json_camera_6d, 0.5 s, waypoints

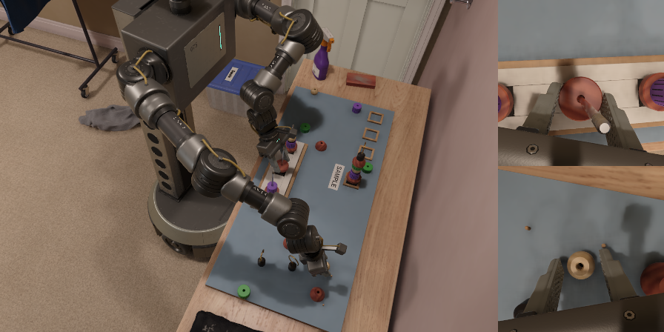R 229 300 1268, 42 51 75, 7 81 -58, 42. L 111 -8 1435, 34 73 59, -59 65 -47, 47. Camera 1236, 0 -59 -81
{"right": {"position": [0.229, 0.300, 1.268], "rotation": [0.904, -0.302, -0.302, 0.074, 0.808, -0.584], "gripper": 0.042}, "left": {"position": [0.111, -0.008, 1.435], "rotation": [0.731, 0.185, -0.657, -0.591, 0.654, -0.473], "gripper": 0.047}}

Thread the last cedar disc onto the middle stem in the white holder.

{"right": {"position": [0.229, 0.301, 1.270], "rotation": [0.905, -0.296, -0.307, 0.066, 0.809, -0.585], "gripper": 0.025}, "left": {"position": [0.111, 0.000, 1.445], "rotation": [0.730, 0.184, -0.658, -0.592, 0.652, -0.474], "gripper": 0.059}}
